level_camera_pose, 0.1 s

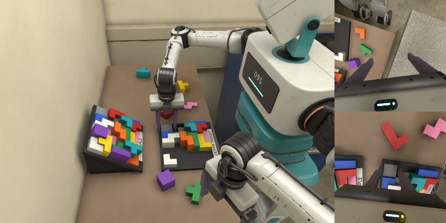R 4 754 730, 1 100 0, 100 -1 8, 55. L 146 640 308, 0 100 0, 50 0 -87, 128. Base. Camera 778, 1 67 74, 100 -1 0
R501688433501600500600499508055 L536660327500600500550500413128 B500500500

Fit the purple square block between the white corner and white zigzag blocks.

R501687432501600500600499508061
